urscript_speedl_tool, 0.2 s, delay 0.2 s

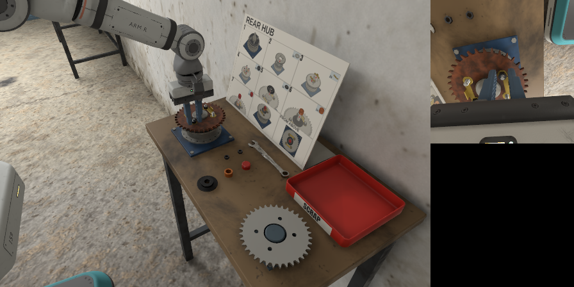R -83 509 710, -1 100 0, -92 0 -39, 19. Base. Camera 605, -3 65 76, 100 4 0

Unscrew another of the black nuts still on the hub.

speedl(in_tool([-0.004, -0.009, -0.005, 0.00, 0.01, -1.71]), a=5)
rq_move(235)
set_base([0.000, 0.000, 0.00])
